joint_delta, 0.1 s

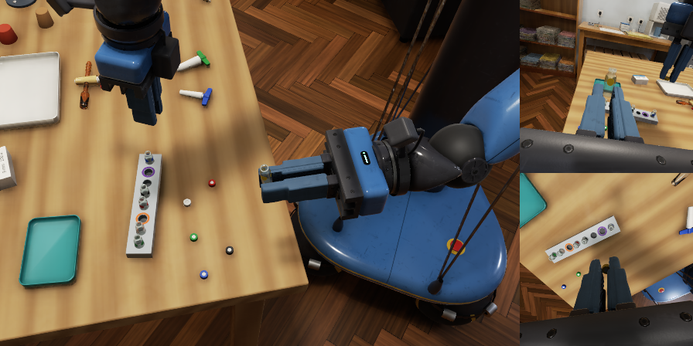R joints 31 16 83 0 -99 -128, 471 -448 152, 0 -1 -100, -99 -12 0, 10. L joints -41 28 25 147 -36 26, 520 -263 159, 50 -86 -9, -87 -50 0, 11. Torso joints 818. Camera 817 -186 622, -54 -17 -82, -36 93 5

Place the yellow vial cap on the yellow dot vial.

R440490556504449416490 L500501499500500500490
